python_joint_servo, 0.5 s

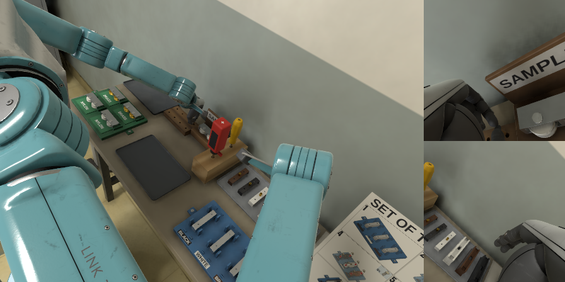R joints 118 101 -113 124 69 -58 29, 405 -441 263, 0 0 -100, 100 0 0, 96, tips 15 -12 123, 21 106 124, 4 106 125. L joints 61 -1 -79 54 16 -75 90, 580 29 40, 1 0 -100, -90 -43 -1, 1, tips 18 -34 107, 19 -56 108, 6 -43 71. Torso joints 337. Base. Camera 42 -502 706, 56 44 -71, 73 -66 17
right.servo_j([2.066, 1.755, -1.979, 2.157, 1.206, -1.006, 0.498])
right.gripper.move(0.096)
right.move_thumb(0.015, -0.012, 0.123)
right.move_index(0.021, 0.106, 0.124)
right.move_middle(0.004, 0.106, 0.125)
left.servo_j([1.061, -0.023, -1.383, 0.939, 0.286, -1.310, 1.576])
left.gripper.move(0.001)
left.move_thumb(0.018, -0.034, 0.107)
left.move_index(0.019, -0.056, 0.108)
left.move_middle(0.006, -0.043, 0.071)
torso.move(0.337)
base.move(0.000, 0.000, 0.000)

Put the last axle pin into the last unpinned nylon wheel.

right.servo_j([2.064, 1.754, -1.982, 2.157, 1.204, -1.002, 0.499])
left.servo_j([0.963, 0.392, -1.421, 1.646, 0.259, -1.487, 1.606])
left.gripper.move(0.000)
left.move_thumb(0.018, -0.036, 0.106)
left.move_index(0.019, -0.054, 0.107)
left.move_middle(0.006, -0.043, 0.072)
torso.move(0.338)
